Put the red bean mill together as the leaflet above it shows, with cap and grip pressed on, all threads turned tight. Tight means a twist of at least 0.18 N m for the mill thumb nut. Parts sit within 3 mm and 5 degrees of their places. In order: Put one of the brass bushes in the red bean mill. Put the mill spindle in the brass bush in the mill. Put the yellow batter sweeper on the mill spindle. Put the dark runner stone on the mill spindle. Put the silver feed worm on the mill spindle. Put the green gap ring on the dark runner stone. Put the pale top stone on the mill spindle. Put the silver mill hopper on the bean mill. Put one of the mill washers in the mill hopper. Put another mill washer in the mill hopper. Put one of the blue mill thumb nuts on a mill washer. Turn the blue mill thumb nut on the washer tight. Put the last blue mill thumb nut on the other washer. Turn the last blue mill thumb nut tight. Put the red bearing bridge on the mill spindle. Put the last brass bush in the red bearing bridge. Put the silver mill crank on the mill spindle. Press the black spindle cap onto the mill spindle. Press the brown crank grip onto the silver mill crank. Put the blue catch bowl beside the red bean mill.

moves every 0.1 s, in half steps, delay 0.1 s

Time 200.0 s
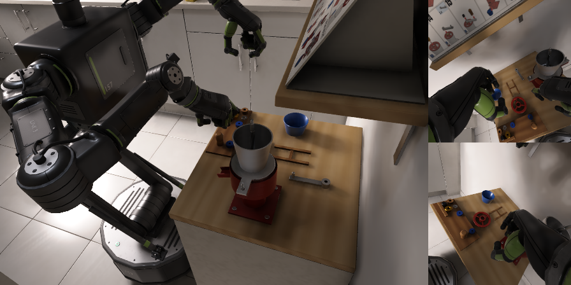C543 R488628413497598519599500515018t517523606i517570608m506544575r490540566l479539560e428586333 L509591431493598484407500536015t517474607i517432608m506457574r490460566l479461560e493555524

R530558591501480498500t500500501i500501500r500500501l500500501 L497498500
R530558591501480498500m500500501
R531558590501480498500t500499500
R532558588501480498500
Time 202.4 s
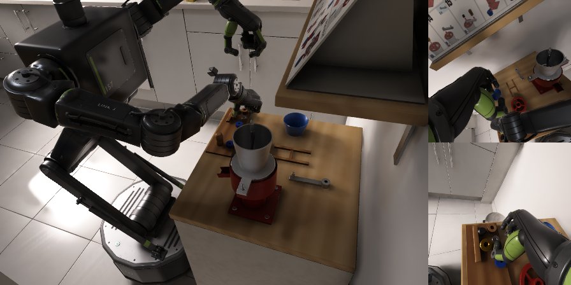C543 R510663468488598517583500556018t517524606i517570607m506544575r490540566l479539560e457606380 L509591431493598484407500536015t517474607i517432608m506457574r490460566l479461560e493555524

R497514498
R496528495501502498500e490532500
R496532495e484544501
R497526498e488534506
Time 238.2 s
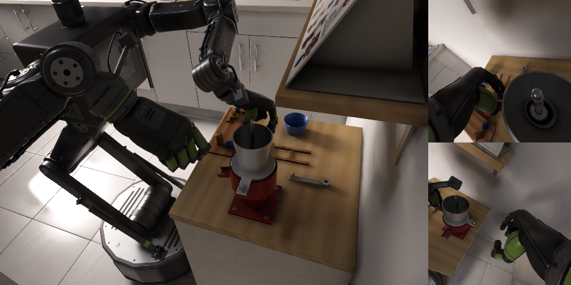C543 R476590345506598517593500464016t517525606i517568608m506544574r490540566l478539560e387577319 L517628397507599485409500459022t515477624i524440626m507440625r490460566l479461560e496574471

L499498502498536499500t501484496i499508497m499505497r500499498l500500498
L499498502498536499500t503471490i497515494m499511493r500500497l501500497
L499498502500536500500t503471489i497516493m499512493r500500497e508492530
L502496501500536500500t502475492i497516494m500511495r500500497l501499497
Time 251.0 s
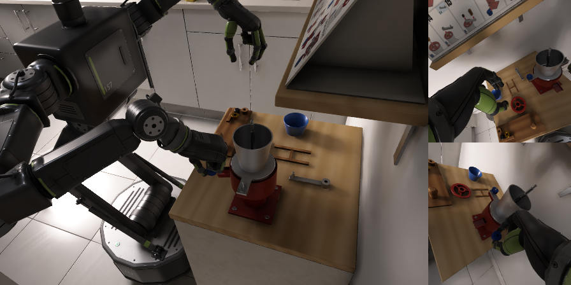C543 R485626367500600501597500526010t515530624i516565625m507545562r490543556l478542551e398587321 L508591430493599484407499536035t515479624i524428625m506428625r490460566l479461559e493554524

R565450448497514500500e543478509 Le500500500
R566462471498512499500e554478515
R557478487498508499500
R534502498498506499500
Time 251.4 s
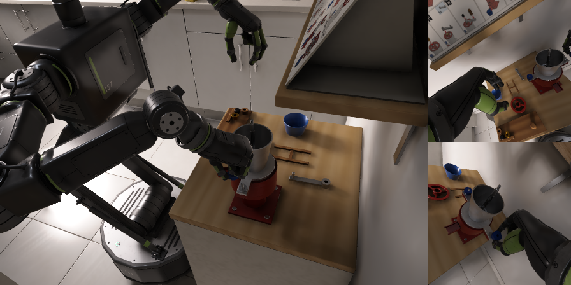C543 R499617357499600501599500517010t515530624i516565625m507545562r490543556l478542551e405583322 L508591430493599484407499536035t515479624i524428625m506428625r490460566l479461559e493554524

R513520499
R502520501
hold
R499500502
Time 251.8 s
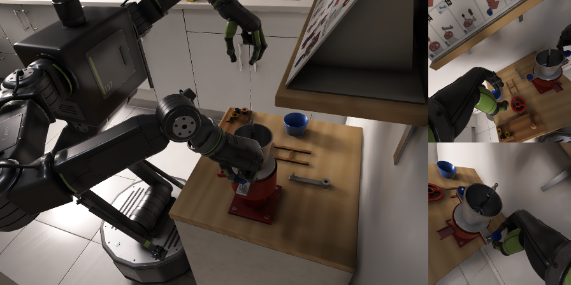C543 R502621357500600501599500515010t515530624i516565625m507545562r490543556l478542551e409584323 L508591430493599484407499536035t515479624i524428625m506428625r490460566l479461559e493554524

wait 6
R498496503
hold
hold
hold
R498504503
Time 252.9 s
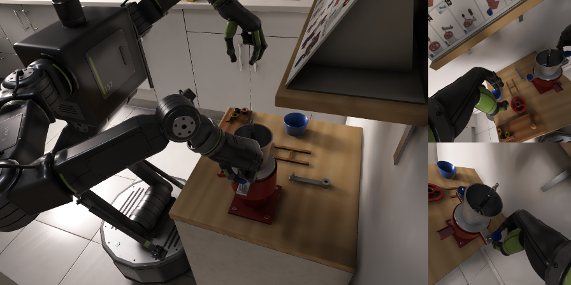C543 R502621357500600501599500515010t515530624i516565625m507545562r490543556l478542551e409584323 L508591431493599484407499536035t515479624i524428625m506428625r490460566l479461559e493554524

R496510505500500497500
R495514504
R496512502
hold
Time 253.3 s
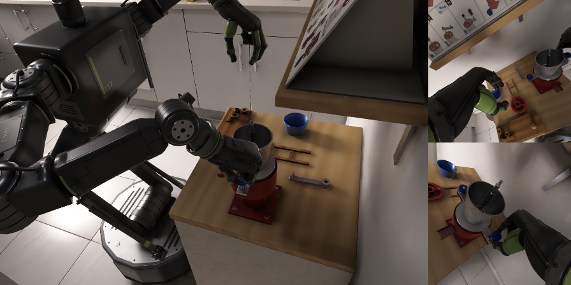C543 R501623357501600501599499515010t515530624i516565625m507545562r490543556l478542551e408585323 L508591431493599484407499536035t515479624i524428625m506428625r490460566l479461559e493554524

hold
hold
R498504503
R498510503
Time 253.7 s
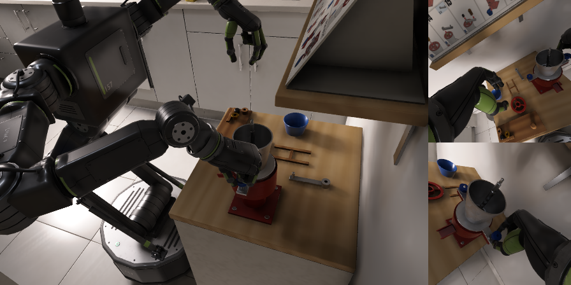C543 R502624357501600501599499515010t515530624i515565625m507545562r490543556l478542551e408585323 L508591431493599484407499536035t515479624i524428625m506428625r490460566l479461559e493554524

R499514502
R499512502t501506498i501493498
Rt500502499i500498499
R498502503t500499500i500501500 L499498502
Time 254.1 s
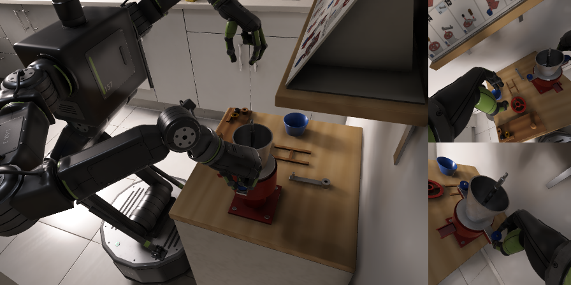C543 R502627357501600501599499515010t515530624i515565625m507545562r490543556l478542551e408586323 L508591430493599484407499536035t515479624i524428625m506428625r490460566l479461559e493554524

R498498503t500497500i500503500
Rt500495500i500505500
Rt500488500i500511500m500499505r500498504l501498503
Rt500490500i500508500m500499506r500499503l500499503
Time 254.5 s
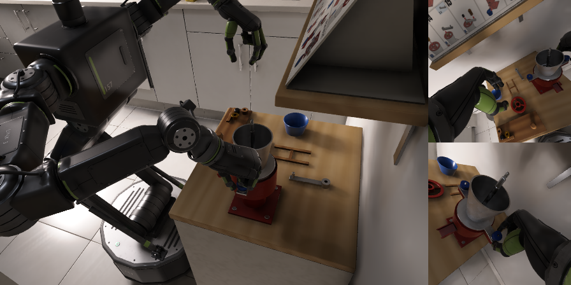C543 R501627357501600501599499515016t515526624i515570625m507545563r490543556l478542551e408587323 L508591430493599484407499536035t515479624i524428625m506428625r490460566l479461559e493554524

Rm500500507r500498507l501498505
Rm500500506r500499504l500499503
Rm500500505r500500504
Rr500500502l500500502
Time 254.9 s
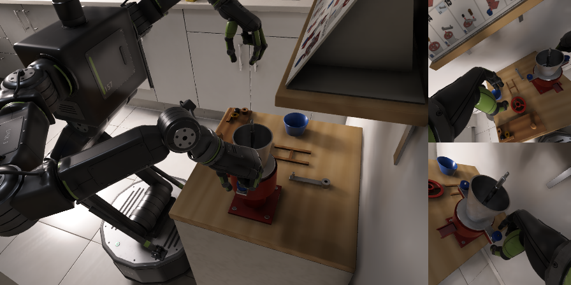C543 R502627357501600501599499515028t515517624i515576625m507544571r490541562l478540556e408587323 L508591430493599484407499536035t515479624i524428625m506428625r490460566l479461559e493554524

R496498502502508494500m500500502r500500502
R495500504504516488500r500500502
R492502504504522481500r500500502l501500502
R492504504504528478500r500499501
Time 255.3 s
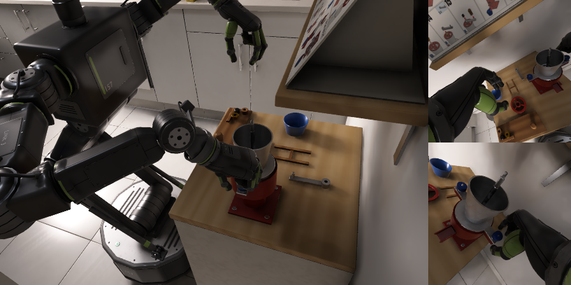C543 R501627358507600502600493507028t515517624i515576625m507544574r490541565l478540558e406587322 L508591430493599484407499536035t515479624i524428625m506428625r490460566l479461559e493554524

R492504504507530478500r500499501
R492502504507528478500
R492502504504524481500
R494502505502518487500
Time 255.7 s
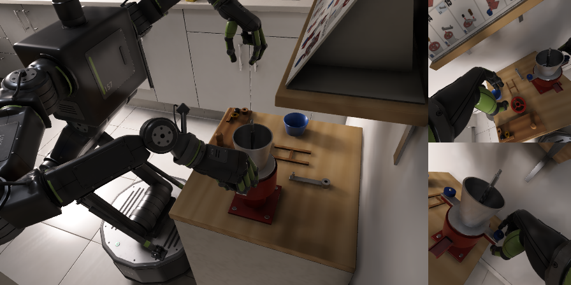C543 R500628358524597503596477486028t515517624i515576625m507544574r490540566l479539559e400591321 L508591430493599484407499536035t515479624i524428625m506428625r490460566l479461559e493554524

R498500503502510494500
R499498502
hold
hold
hold
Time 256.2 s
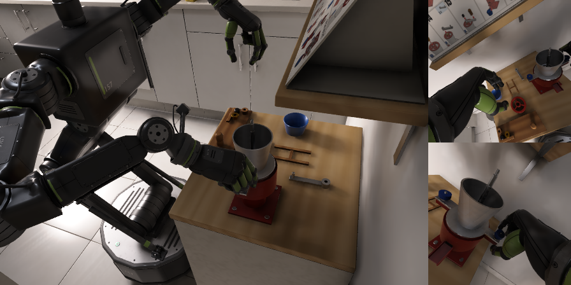C543 R500629358528596502594473480028t515517624i515576625m507544574r490540566l479539559e399592321 L508591430493599484407499536035t515479624i524428625m506428625r490460566l479461559e493554524

R489500502498500499500
R477500501
R474500491
R473500483
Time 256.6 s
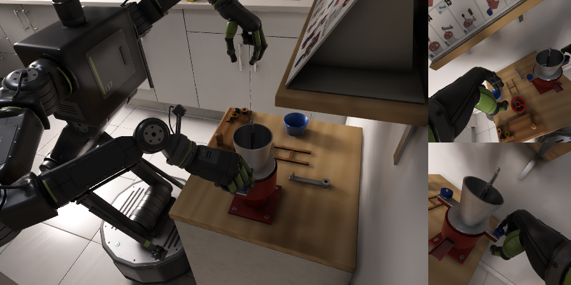C543 R498629358528596502594473480030t515517624i515581626m507544574r490540566l479539559e397592321 L508591430493599484407499536035t515479624i524428625m506428625r490460566l479461559e493554524

R467500488i500494500
R463498503i500492500
R471498523i500490500
R483498537i501490499
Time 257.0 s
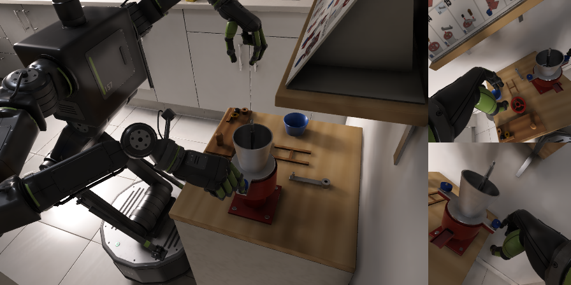C543 R492629356528596502594473479030t515517624i514580626m507544574r490540566l479539559e390592320 L508591430493599484407499536035t515479624i524428625m506428625r490460566l479461559e493554524

R502498541i502492499
R521498535500498500500
R530498517i500502500
R531498498i500505501
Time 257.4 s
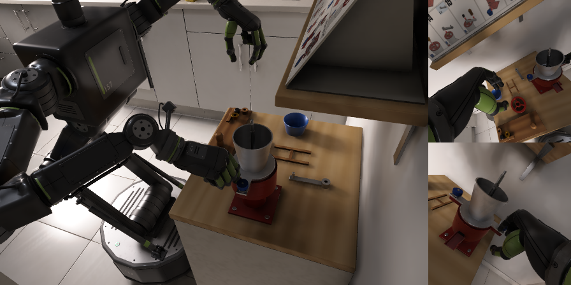C543 R493629363528596502594473480025t515517624i515570625m507544574r490540566l479539559e394593320 L508591431493598484407499536035t515479624i524428625m506428625r490460566l479461559e493554524

R524498480i499507501
R513498465i499509501
R497498460i498509501
R478498459i497506500
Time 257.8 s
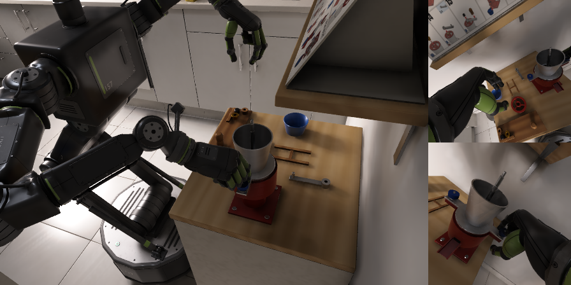C543 R498629361528596502594473481029t515517624i517578626m507544574r490540566l479539559e397593321 L509591431493598484407499536035t515479624i524428625m506428625r490460566l479461559e493554524

R465498477
R461498499i499495499
R470496520i500492500
R482496534i501491500
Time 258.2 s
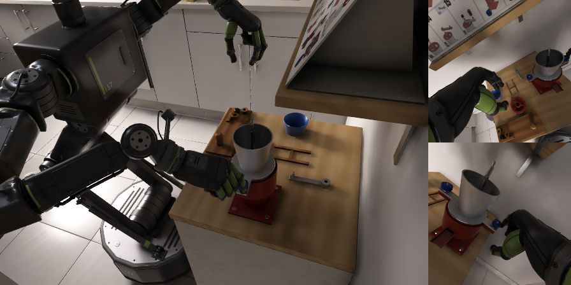C543 R492629356529596502594472479032t515517624i513584625m507544574r490540566l479539559e390592320 L508591430493599484407499536035t515479624i524428625m506428625r490460566l479461559e493553524

R502496541i502491500
R519498546i502492500e539500504
R531502535i502498500
R535500506i501503500
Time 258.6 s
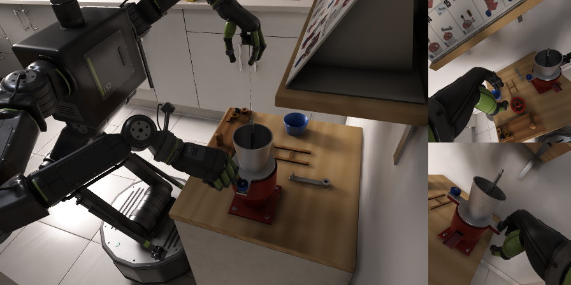C543 R492629362529596502594472479025t515517624i515570625m507544574r490540566l479539559e394592320 L508591430493599484407499536035t515479624i524428625m506428625r490460566l479461559e493554524

R526500482i500506501
R513500465i499508501
R494498461i499509501
R479498460i498506500
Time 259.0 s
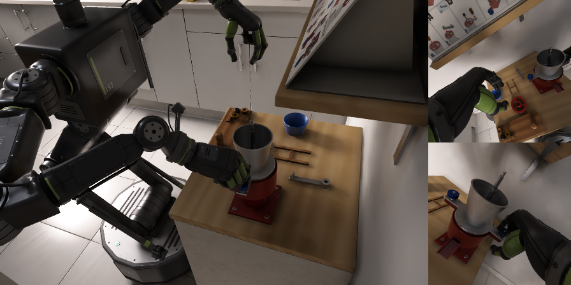C543 R498629361528596503594473481028t515517624i517577626m507544574r490540566l479539559e397592321 L509591431493598484407499535035t515479624i524428625m506428625r490460566l479461559e492554524

R465498477
R461498499i498494500
R469496522i499491500
R481496536i501490500
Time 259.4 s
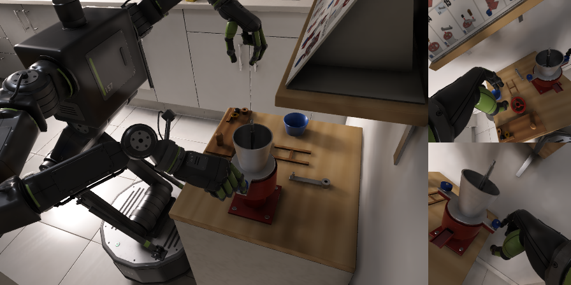C543 R492630356529596502594472479032t515517624i513584625m507544574r490540566l479539559e390592320 L508591430493599484407499536035t515479624i524428625m506428625r490460566l479461559e493554524

R499498542i502491499
R519498546i502492499
R533502529
R535500503i501501501
